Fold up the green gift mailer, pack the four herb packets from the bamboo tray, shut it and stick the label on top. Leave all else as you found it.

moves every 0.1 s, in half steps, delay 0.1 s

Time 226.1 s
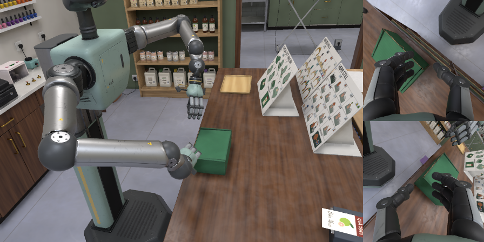C532 R488675456505558581570440539039t500470645i523527647m500526647r477527647e414601384 L500670533484587454475541587040t500530645i523472647m500472647r477472647e492589637

R471488494474484481500i500501500r500501500 L502492550499532483500e476486527
R471490494476484482500 L505492548499530483500
R471490494476482482500 L504492547499530483500
R471490494474482481500 L503492549500530481500
R470490495475484480500 L504492550500530481500
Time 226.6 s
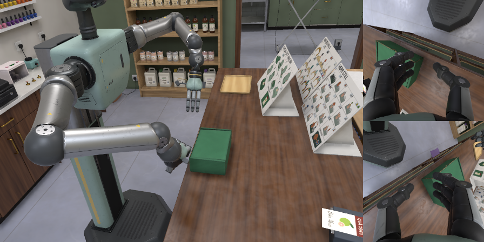C532 R480673453505576565551442564040t500470645i523528647m500528647r477528647e408595383 L501668547486590458508544590040t500530645i523472647m500472647r477472647e484586645

R470490495477484481500e481480493 L502492546499528483500
R471488494476484482500 L501494529499518490500
R471488494474484481500 L500498512
R469492493474482481500
R471492494477484484500 L498500499
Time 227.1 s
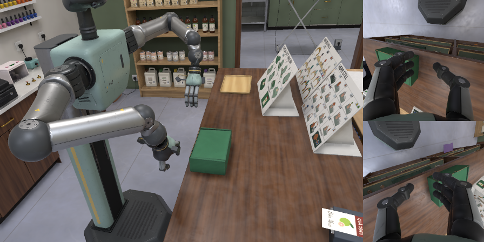C532 R473671451511588547529452583040t500470645i523528647m500528647r477528647e402591382 L502667554487590459524543587040t500530645i523472647m500472647r477472647e479587649

R482492496486490489500
hold
hold
R499500502500500500500
hold
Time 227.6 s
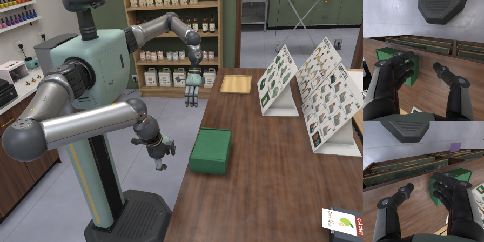C532 R471670451513590542523456587040t500470645i523528647m500528647r477528647e400591381 L502668554487590459524543587040t500530645i523472647m500472647r477472647e479587649

hold
B500497507
B499492520
B499487536
B499482549
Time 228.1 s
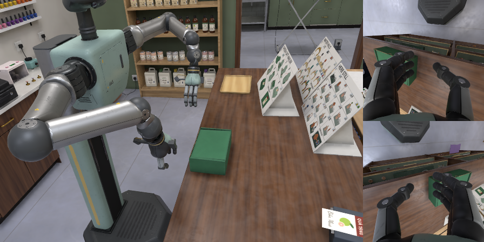C532 R474670453511590543518456588040t500470645i523528647m500528647r477528647e407591379 L500668557490590458518543588040t500530645i523472647m500472647r477472647e471587651

B499477558
R498500499 B499474566
B499474570
B499474570
B499475565
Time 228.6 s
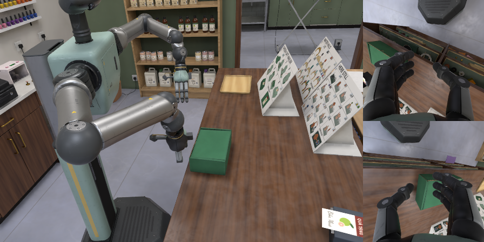C532 R487670462500590544496456590040t500470645i523528647m500528647r477528647e441591375 L486667570501590457496543590040t500530645i523472647m500472647r477472647e435587654

B499477559
B500482548
B500487537
B499492521
hold
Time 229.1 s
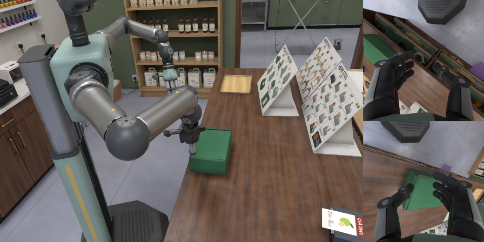C532 R494670470493590544481456588040t500470645i523528647m500528647r477528647e463591376 L476668576508590458481543588040t500530645i523472647m500472647r477472647e412587651

hold
hold
hold
hold
hold
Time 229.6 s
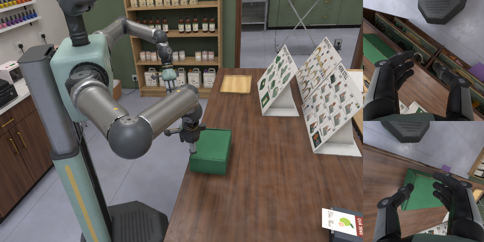C532 R494670470493590544481456588040t500470645i523528647m500528647r477528647e463591376 L475668576508590458481543588040t500530645i523472647m500472647r477472647e411587651

hold
R521498473508512495500t500503500i500497500m500497500r500497500
R547498447515526491500t500502500i500499500m500499500r500499500
R556498433516532489500t500509498i500496499m500495499r500496499
R556498436516532489500t500502500i500498500m500498500r500499500
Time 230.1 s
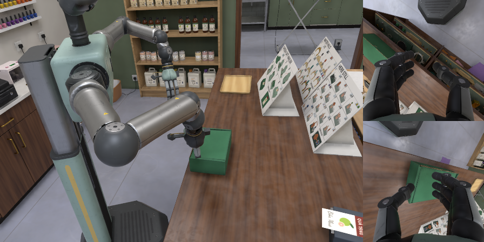C532 R503670461505586551492449586036t500473645i523526647m500526647r477526647e451593370 L475668576508590458481543588040t500530645i523472647m500472647r477472647e411587651

R557500439517530487500t500503500r500499500
R556500441517530487500t500510497i500494499m500494499r500494499
R554500439516530489500t500501500i500499500m500499500r500499500
R554498439516532489500t500502500i500499500m500498500r500499500
R554498439517532487500t500496502m500501501
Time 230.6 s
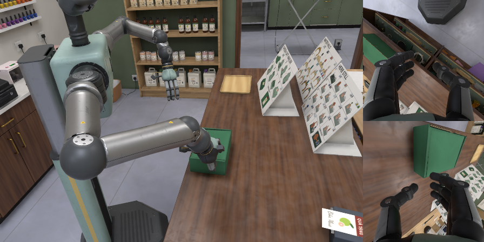C532 R519670444530575559510437577026t500478644i523522646m500522646r477523646e436594365 L475668576508590458481543588040t500530645i523472647m500472647r477472647e411587651

R556498441516530486500t500497501m500501500
R557498439516530486500
R555498442516532489500
R555498442516532489500
R553500441517530487500
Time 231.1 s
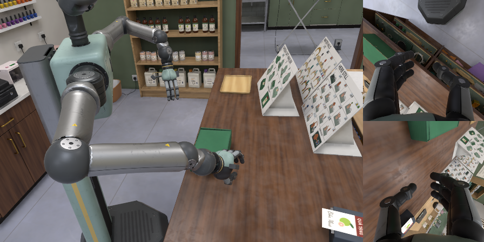C532 R536670428554562557523424561030t500476645i523522646m500523646r477523646e430594364 L475668576508590458481543588040t500530645i523472647m500472647r477472647e412587651

R555498442517530487500
R556498441516532489500
R556498443516532489500
R555500445517532487500
R555500445517532487500
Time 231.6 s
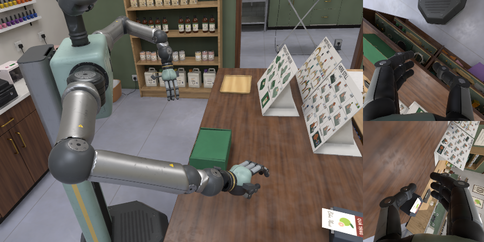C532 R552670411575547546529413540030t500476645i523522646m500523646r477523646e434595364 L475668576508590458481543588040t500530645i523472647m500472647r477472647e412587651

R558498442516532486500
R555498445515530488500
R555498445516530489500
R555500445516532489500e550512515
R556498443517532487500e556512520
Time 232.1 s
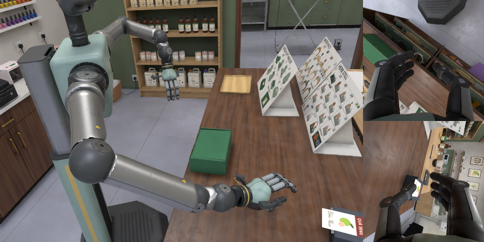C532 R567670396589533530528406520030t500476645i523522646m500523646r477523646e442598367 L475667576508590458481543588040t500530645i523472647m500472647r477472647e412587651

R558494444517532487500
R553500448516530489500
R531498470509518494500
R508498491502508497500
R497496501
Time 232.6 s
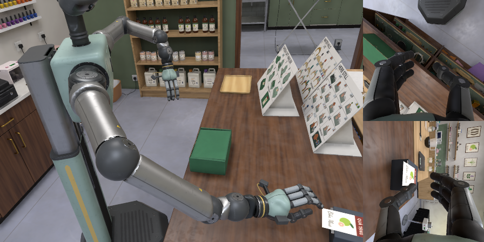C532 R579670383597523512523403502030t500476645i523522646m500523646r477523646e454602372 L476668576507590458481543588040t500530645i523472647m500472647r477472647e411587651

hold
hold
hold
R499498502
R499498502
hold
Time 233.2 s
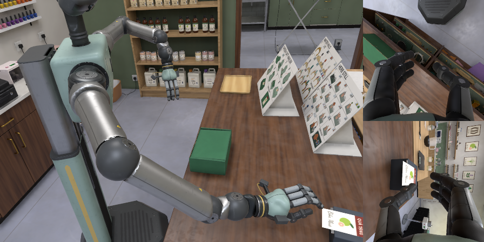C532 R579670384597522511522403503030t500476645i523522646m500523646r477523646e454602372 L475668576508590458481543588040t500530645i523472647m500472647r477472647e411587651

hold
R489538514500502500500
R485578521500504500500
R509584515
R538564503500502500500
R543538499
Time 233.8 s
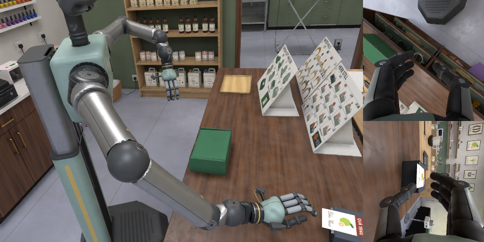C532 R581684386597523510522403502030t500476645i523522646m500523646r477523646e464612379 L475667576508590458481543588040t500530645i523472647m500472647r477472647e411587651

R534512498
R528500496
R525498494
R515498498
hold
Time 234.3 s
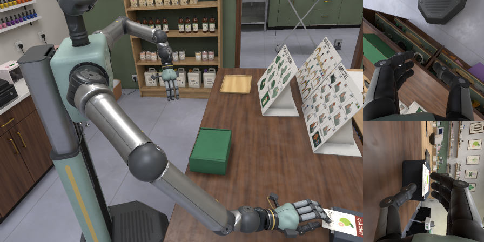C532 R590688385597522509522403502030t500476645i523522646m500523646r477523646e469616385 L475667576508590458481543588040t500530645i523472647m500472647r477472647e411587651

hold
hold
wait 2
Rt500504500i500497500m500497500r500497500
Rt500505500i500496500m500495500r500496500
Rt500505500i500495500
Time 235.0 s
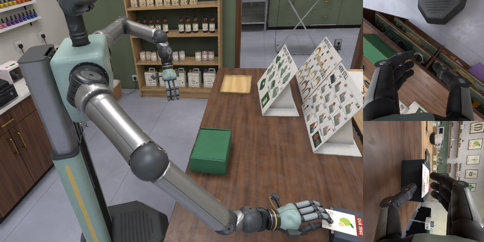C532 R590688385597523509523403502025t500478645i523521646m500521646r477521646e469616385 L475668576508590458481543588040t500530645i523472647m500472647r477472647e411587651

Rt500505500i500495500m500495500r500496500
Rt500505500i500495500m500495500r500496500
Rt500505500i500495500m500495500r500496500
Rt500505500i500495500m500495500r500496500
Rt500505500i500495500m500495500r500496500
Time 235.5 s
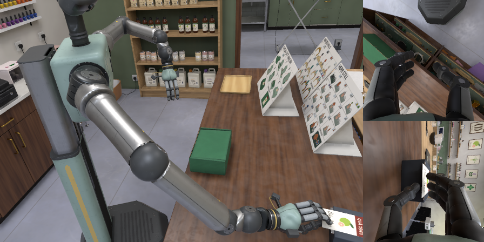C532 R590688385597523509523403502012t500485645i523514646m500514646r477516646e469616385 L475668576508590458481543588040t500530645i523472647m500472647r477472647e411587651

Rt500505500i500495500m500495500r500496500
Rt500505500i500495500m500495500r500496500
Rt500505500i500495500m500495500r500496500
Rt500505500i500495500m500495500r500496500
Rt500505500i500496500m500496500r500496500
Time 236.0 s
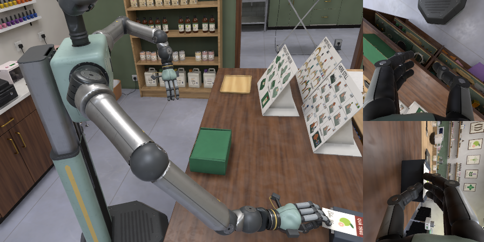C532 R590688385597523509523403502000t500490645i523507647m500508647r477511646e469616385 L475668576508590458481543588040t500530645i523472647m500472647r477472647e411587651

Rt500500499m500499500r500496500
Rt500499499m500500499r500496500
Rt500506497i500498499m500495498r500498499
Rt500518492i500492496m500490496r500494497
Rt500527485i500487493m500485493r500489494
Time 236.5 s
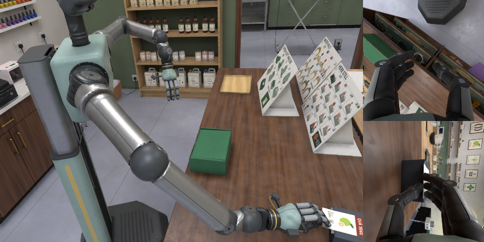C532 R590688385597523509523403502000t500492645i523504647m500507647r477506646e469616385 L475668576508590458481543588040t500530645i523472647m500472647r477472647e411587651

Rt500529482i500484492m500483492r500487493
hold
Rt500526483i500483491m500482491
Rr500489495
hold
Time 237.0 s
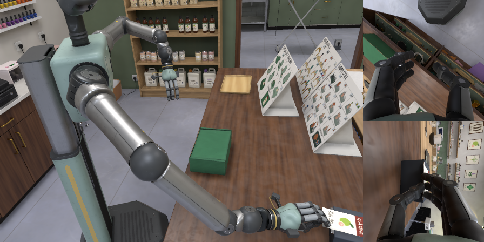C532 R590687385597522510522402502000t500495644i523504646m500507647r477505645e469616385 L475668576508590458481543588040t500530645i523472647m500472647r477472647e411587651

Rt500514493i500491496m500491496r500495498
Rt500501500i500500501m500500501r500500499
Rt500498501i500510505m500499500r500501500
Rt500497500i500509503m500499499
Ri500505501m500499499r500501500
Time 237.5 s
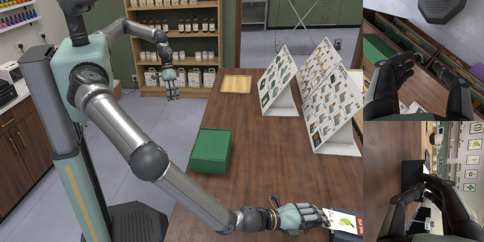C532 R590688385597523509522403502000t500494645i523504646m500509648r477506645e469616385 L475668576508590458481543588040t500530645i523472647m500472647r477472647e411587651

Rt500498500i500503500m500500499
Rt500494500i500506500m500505499r500505500
Rt500489500i500510500m500508499r500510501
Rt500488500m500507500r500509501
Rt500489500m500504500
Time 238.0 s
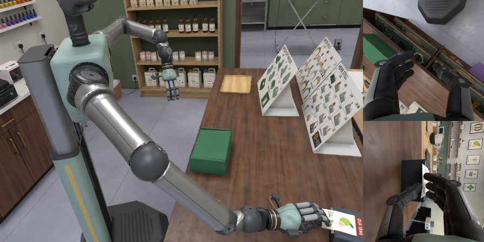C532 R590688385597523509522403502012t500486644i523513646m500515646r477514646e469616385 L475668576508590458481543588040t500530645i523472647m500472647r477472647e411587651

Rt500491500r500502500
Rt500491501
R500500500t500499501i500501500
R504498498t500503501r500500501
R507498497
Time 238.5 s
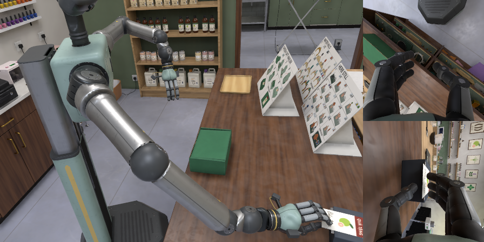C532 R591688385597523509523403502020t500479645i523516647m500516646r477516646e469617385 L475668576508590458481543588040t500530645i523472647m500472647r477472647e411587651

R507498497t500503500
R504498498t500502500
hold
hold
hold
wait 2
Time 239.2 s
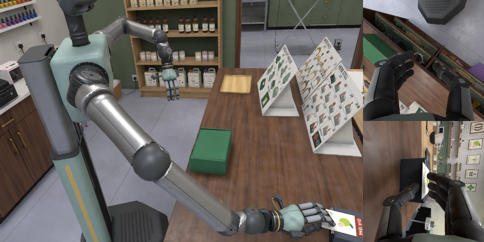C532 R592688384597523509523403502017t500482645i523516647m500516646r477516647e470618386 L475668576508590458481543588040t500530645i523472647m500472647r477472647e411587651

hold
R497494501
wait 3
Rt500504500i500497500m500497500r500496500
Rt500505500i500495500m500496500r500494500
Rt500505500m500496500
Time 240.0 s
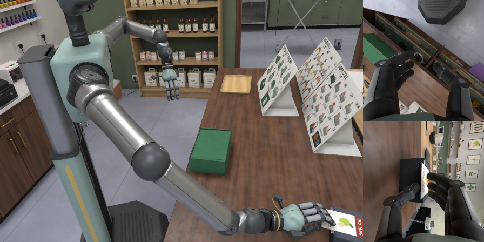C532 R592688384597523509523403502013t500484645i523514647m500514646r477513647e470617386 L475668576508590458481543588040t500530645i523472647m500472647r477472647e411587651

Rt500505500i500495500m500495500r500494499
Rt500505500i500495500m500495500r500494500
Rt500505500i500495500m500495500r500494500
Rt500505500i500495500m500495500
Rt500505500i500496500m500495500
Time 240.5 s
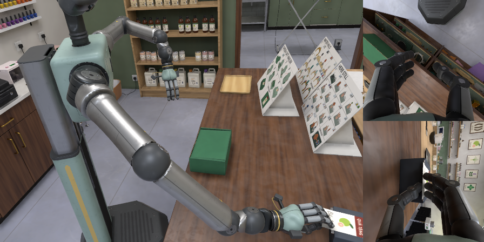C532 R592688384597523509523403502000t500490645i523508647m500508647r477506647e470617386 L475668576508590458481543588040t500530645i523472647m500472647r477472647e411587651

R499498502t500506497i500497498m500498499r500496498
Rt500516491i500491495m500493496r500490495
Rt500526483i500486492m500488493r500484492
Rt500527482i500484492m500486493r500484492
hold
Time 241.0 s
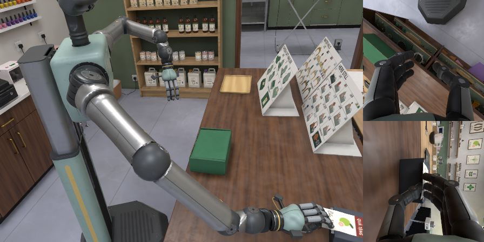C532 R592687384597522509522402502000t500494643i523505645m500507646r477504646e470618386 L475668576508590458481543588040t500530645i523472647m500472647r477472647e411587651

R497494501t500524484m500485493
R501482498t500523486i500492497m500483492r500485493
R502472497t500522486m500482491r500487493
R504466493499502502500m500481491r500490495
R508448495t500520488i500495498m500481491r500495498
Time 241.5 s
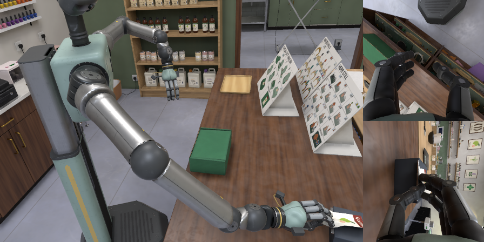C532 R593682383597523509523403502000t500496642i523500644m500508646r477498644e469614384 L476668576507590458481543588040t500530645i523472647m500472647r477472647e411587651

R510424495t500515492i500498500m500484493r500499500
R497410501t500514492m500484492
R469406512i500498499e452440456
R450418530500498500500m500483492
R448442553501496498500t500516491i500496498m500482491r500498499
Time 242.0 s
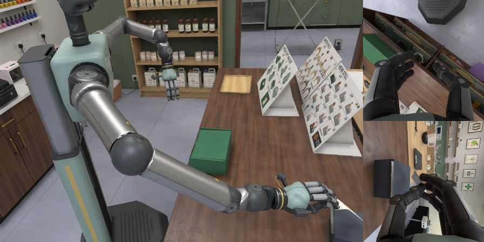C532 R589661386597523508523403502000t500496643i523501645m500509647r477498644e458600374 L475667576508590458481543588040t500530645i523472647m500472647r477472647e411587651

R455466573503494499500t500518489i500495497m500481490r500497498
R459486588503492499500t500520487i500493496m500479489r500495497
R460498598503492499500t500520488i500494497r500496498
R458500601503492499500t500514492i500498499m500482491r500499500
R457498600503490499500
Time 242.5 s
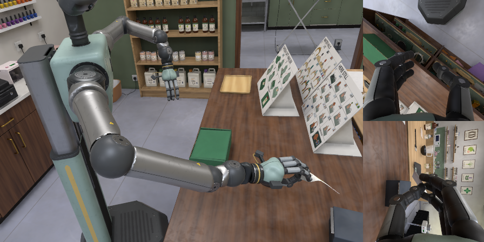C532 R579657407596522514522403501000t500496642i523501644m500509647r477498644e452599371 L476668576507590458481543588040t500530645i523472647m500472647r477472647e412587651

R457500596503490499500
R459500597503492499500e516504508
R459500600503492499500e528502512
R460498598503490499500
R460498598504490500500
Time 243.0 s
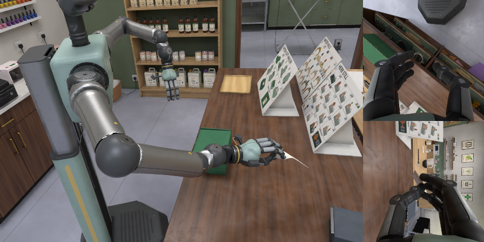C532 R567657437595522524522402500000t500496642i523502644m500509647r477499644e456600372 L475668576507590458481543588040t500530645i523472647m500472647r477472647e411587651

R458500598504492500500
R458500598504492498500t500513493m500481490r500499500
R459500597504490498500e545516530
R458500598503490499500
R459498600503492499500
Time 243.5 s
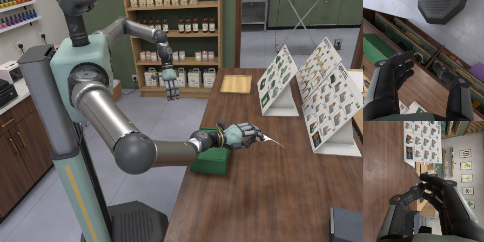C532 R557657464593520532522402499000t500496643i523502644m500509647r477499645e466604379 L475667576508590458481543588040t500530645i523472647m500472647r477472647e411587651

R458500598503492499500
R458498598503492499500e553528552
R459500597503492499500e552528556
R459500597504492498500i500498499m500480489r500500499e551534562
R458500598504492498500e548538567
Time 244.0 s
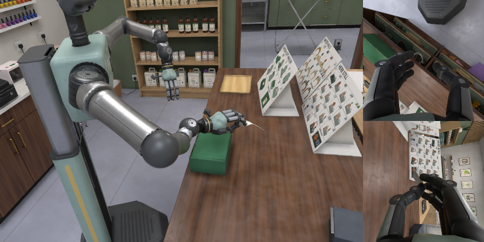C532 R546658491590519539522402498000t500496643i523502644m500509647r477499645e479613393 L475668576508590458481543588040t500530645i523472647m500472647r477472647e411587651

R458498598504492500500e543540571
R459500597504492500500e538540575
R460500595503492499500e533540579
R459498597503492499500e530540585
R458500594503492499500e523540585
